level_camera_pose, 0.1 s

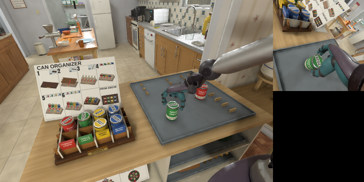R 155 434 501, 0 100 0, -82 0 58, 68, tips 15 5 124, 24 89 125, 6 88 126, -10 41 66, -21 39 60. Base. Camera 528, -3 57 82, 100 5 0
R539609375500600500418500558068t500500500i500500500m500500500r500500500l500500500 B500500500

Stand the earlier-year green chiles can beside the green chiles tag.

R539609375500600500418500558062t500505500i500495500m500495500r500500499
